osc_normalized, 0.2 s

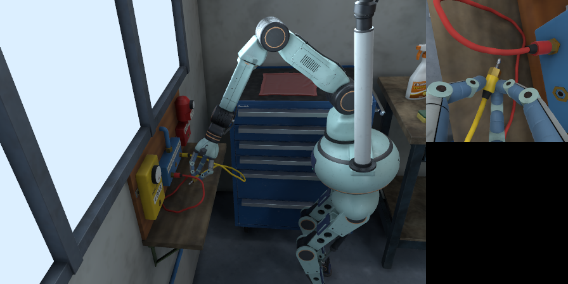R 510 268 887, 36 44 -82, 85 -52 10, 8, tips 0 -25 145, 6 1 148, -4 2 146. Camera 75 1335 1753, 27 -80 -53, -96 -27 -7

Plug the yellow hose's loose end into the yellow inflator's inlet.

[-0.039, -0.051, 0.160, -0.096, -0.001, -0.194, 0.48, 0.000, 0.041, -0.036, -0.036, -0.020, -0.074, 0.036, -0.019, -0.074]
